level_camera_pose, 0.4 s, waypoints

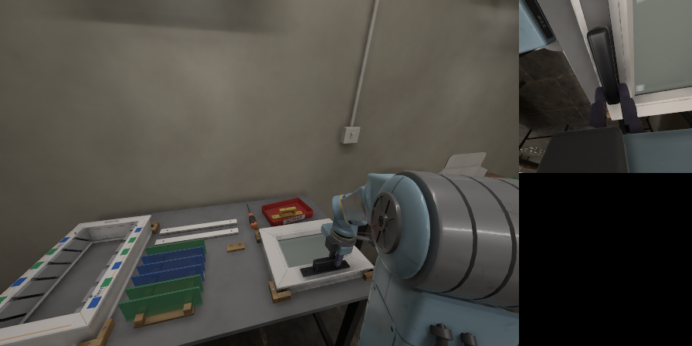R 242 469 390, 0 100 1, -21 -1 98, 17. Camera 557, 0 40 92, 100 0 0
R561617347500600501479499598017

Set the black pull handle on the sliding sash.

R561618347500600501479499598000
